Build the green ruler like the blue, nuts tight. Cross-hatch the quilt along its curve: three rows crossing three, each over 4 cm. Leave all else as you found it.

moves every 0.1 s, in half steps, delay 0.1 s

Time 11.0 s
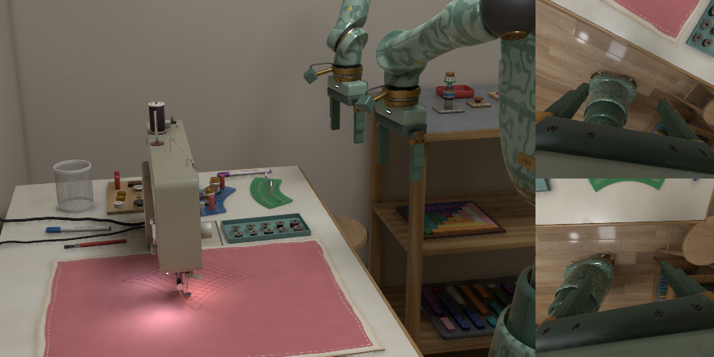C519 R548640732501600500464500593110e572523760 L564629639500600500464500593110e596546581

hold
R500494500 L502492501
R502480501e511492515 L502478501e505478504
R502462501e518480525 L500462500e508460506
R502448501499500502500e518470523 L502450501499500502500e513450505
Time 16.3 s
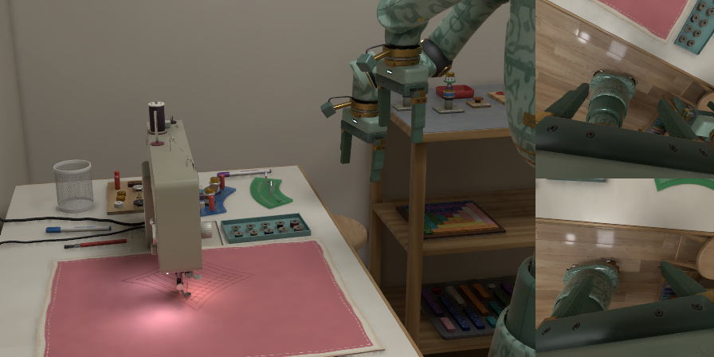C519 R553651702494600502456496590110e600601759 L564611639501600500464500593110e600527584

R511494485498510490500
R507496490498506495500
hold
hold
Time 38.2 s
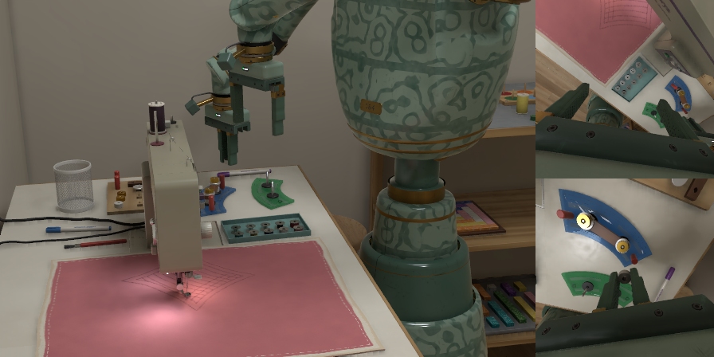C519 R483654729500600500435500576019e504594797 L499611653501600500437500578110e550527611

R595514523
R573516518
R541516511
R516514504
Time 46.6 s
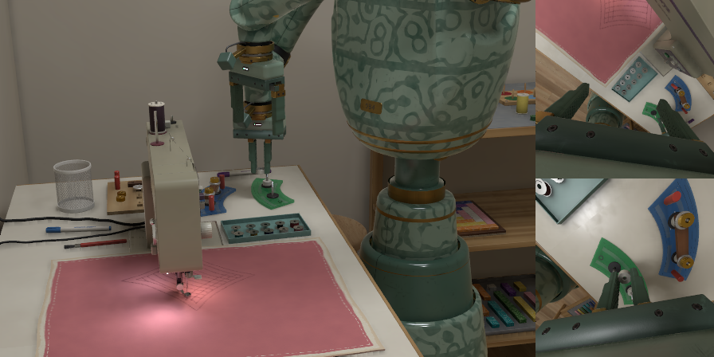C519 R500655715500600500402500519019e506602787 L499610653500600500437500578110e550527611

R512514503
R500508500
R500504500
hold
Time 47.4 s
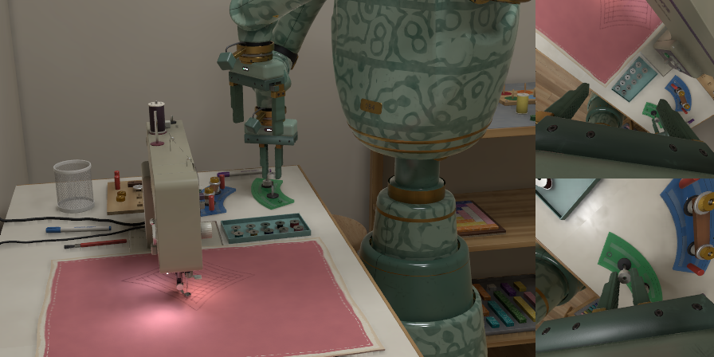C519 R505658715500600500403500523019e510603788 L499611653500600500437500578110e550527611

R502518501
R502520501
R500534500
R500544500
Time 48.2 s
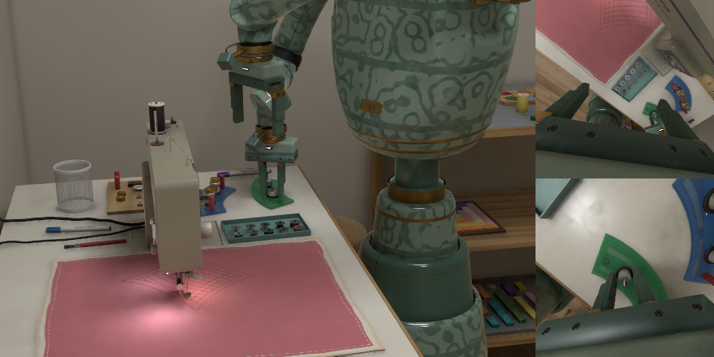C519 R505668715500600500403500523031e512605787 L499611653500600500437500578110e550527611

hold
R500496500
R500478500
R497456501
R482444506500508500500
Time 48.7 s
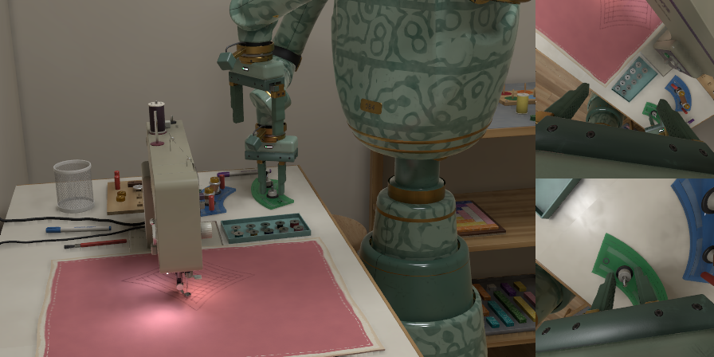C519 R505667715500600500403500523031e512605787 L499611653500600500437500578110e550527611

R465446511500518500500
R443464517500526500500
R428484521500534500500e479482513
R421494523500538500500e483484510
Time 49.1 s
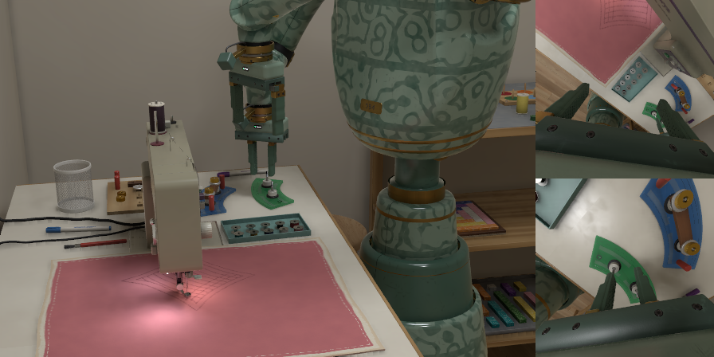C519 R498656718500600500406500534031e507601790 L499611653500600500437500578110e550527611

R420494525500538500496e481482509
R420494525499538502500e480482507
R422496525501538503500e481486503
R422496525502538501500e481490498
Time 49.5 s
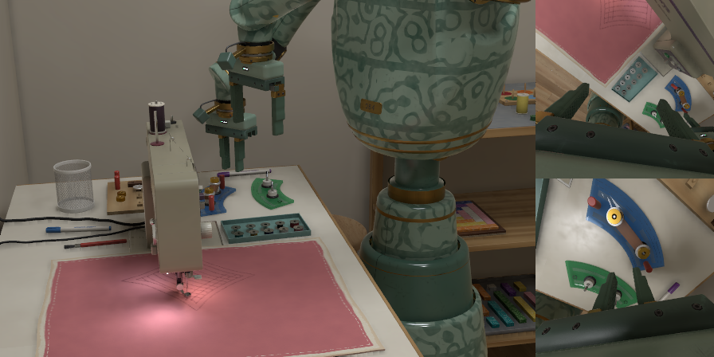C519 R480655723500600500419501559027e503597792 L499611653500600500437500578110e550527611

R423498524500538500500e483492495
R420498525499538502500e483492493
R420500525499536502500e482494490
R421500523500536500500e480498485
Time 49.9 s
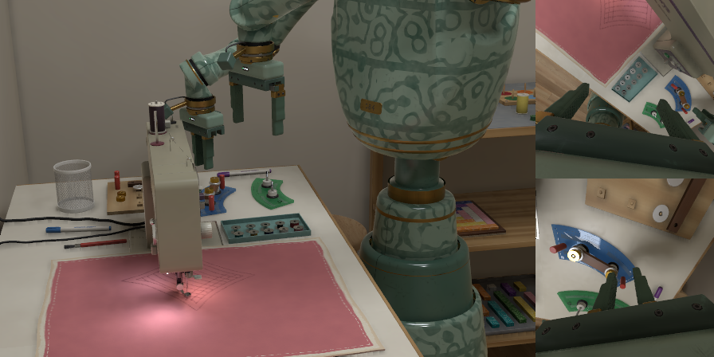C519 R463655728500600500439500579027e499595791 L499610653500600500437500578110e550527611

R423502524500538500500
R422504525501538503500
R424504526501538503500
R424506524499536502500
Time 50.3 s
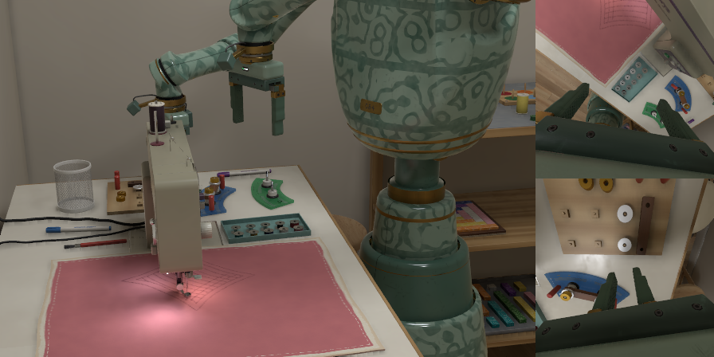C519 R446656733501600500463500593027e494595787 L499611653500600500437500578110e550527611

R430510520500534500500
R451524514502524501500
R475536509501512503500
R491532505
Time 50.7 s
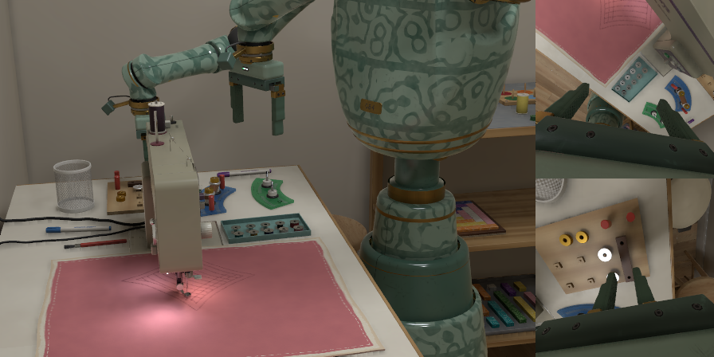C519 R432659737501600500486500599027e489595780 L499611653500600500437500578110e550527611

R499520502
R501508498
R501504498
hold
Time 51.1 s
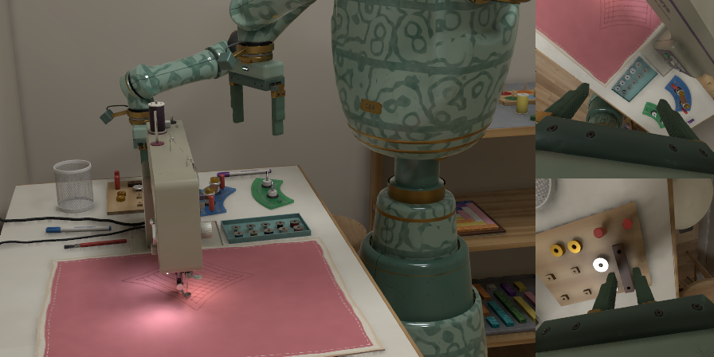C519 R431664738500600500488500599027e490596778 L499611653500600500437500578110e550527611

hold
hold
hold
R502510501
R502520501
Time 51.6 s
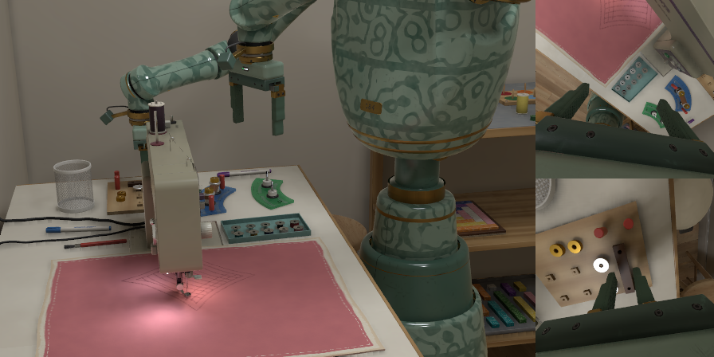C519 R431665738500600500487500599027e490596778 L499611653500600500437500578110e550527611

R502524501
R502520501500500500485
R502512501
hold
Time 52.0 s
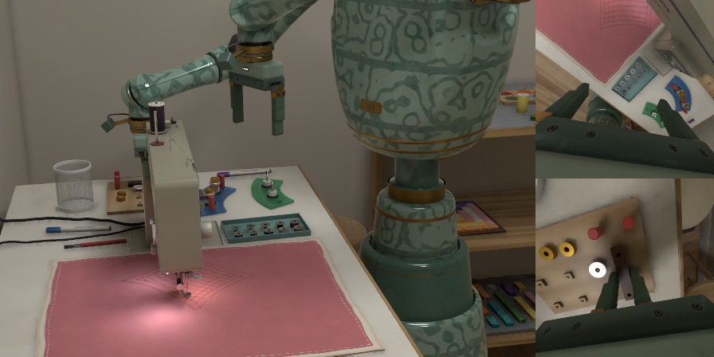C519 R431669738500600500488500599017e490598776 L499611653500600500437500578110e550527611

hold
R500498500
R500478500500500500494
R503454499
R519432495
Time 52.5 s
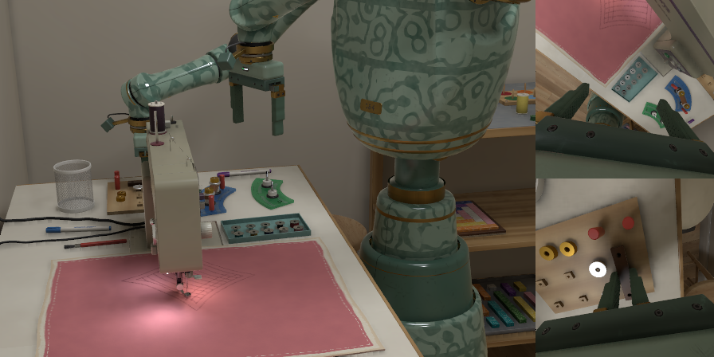C519 R431668738500600500488500599017e490597777 L499611653501600500437500578110e550527611

R543428492501494498500e511484541
R573450488501470498500e523490547
R599478481501442498500e533492549
R613492479501428498500e535492545
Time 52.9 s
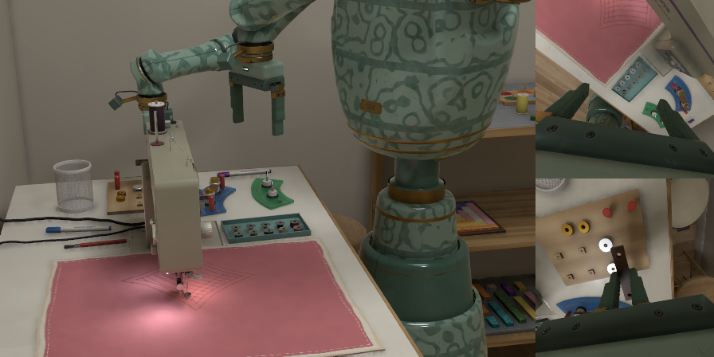C519 R439655736499600500479500598017e492594786 L499611653501600500437500578110e550527611

R616494478499426497500e533492540
R613498479499428497500e530496532
R613500479501426498500e528498525
R615502480501426498500e527502518
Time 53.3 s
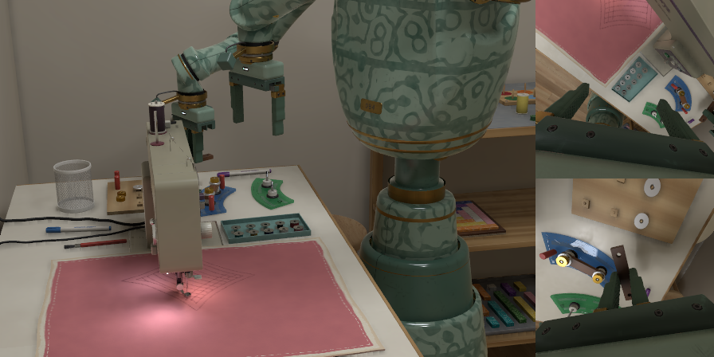C519 R463653732499600500433500574017e500593794 L499611653501600500437500578110e550527611

R615504480501426498500
R613508479499428497500
R612510478499426497500
R597512482501426498500
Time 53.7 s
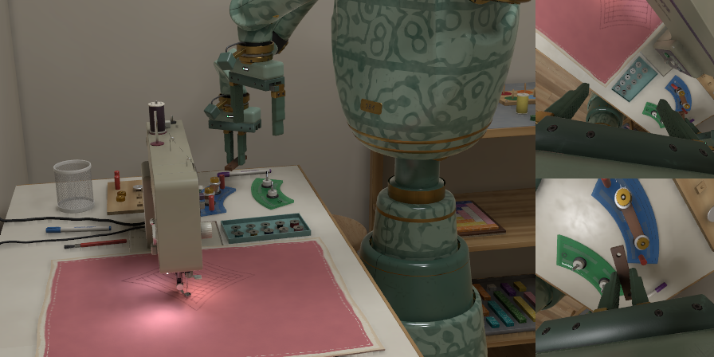C519 R487654727500600500404500528017e505594797 L499611653501600500437500578110e550527611

R574514486501434498500
R541516491501460498500
R514514497500484500500
R502510501
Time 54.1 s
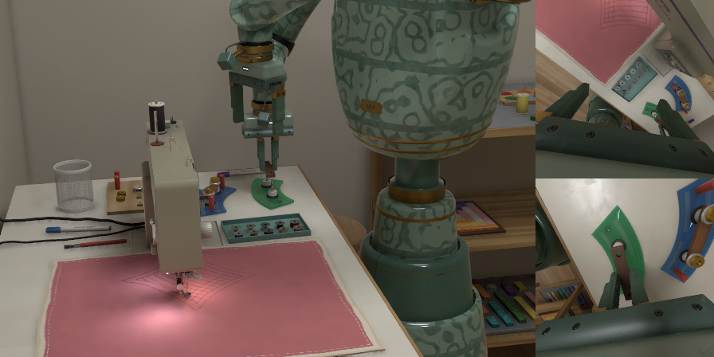C519 R503657724500600500401500484017e508597796 L499611653500600500437500578110e550527611

hold
hold
hold
R500506500500502500500e509504499
R498512499e512506498
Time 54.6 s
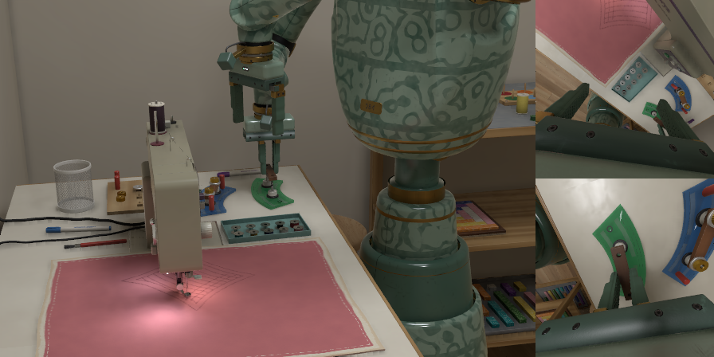C519 R503658724500600500402500482017e508597796 L499611653500600500437500578110e550527611

R500514500e507506499
R500514500
R502526501
R500534500
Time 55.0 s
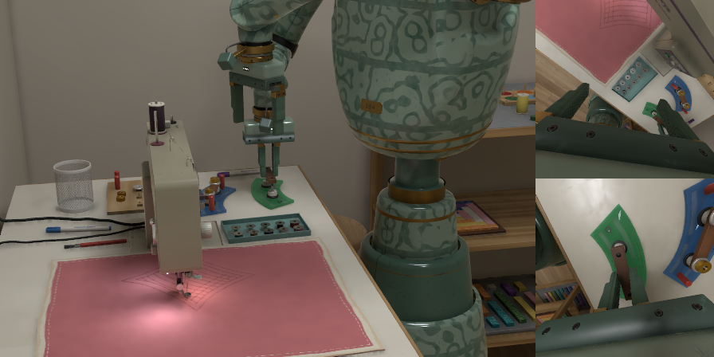C519 R503661724500600500401500483017e510598796 L499611653500600500437500578110e550527611

R500524500
R500510500500500500513
hold
hold
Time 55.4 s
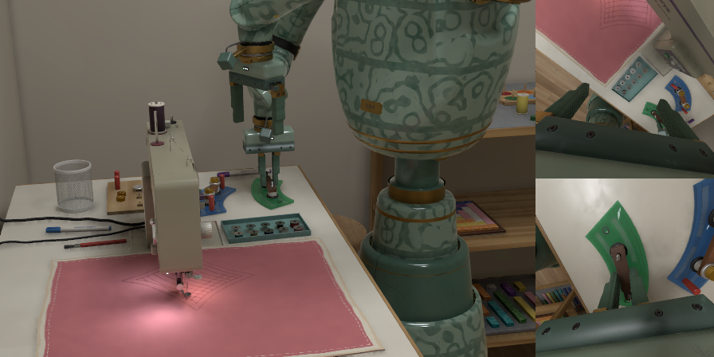C519 R503666724500600500401500483023e511599795 L499610653500600500437500578110e550527611

hold
R503494499
R503478499
R497462501500502500500
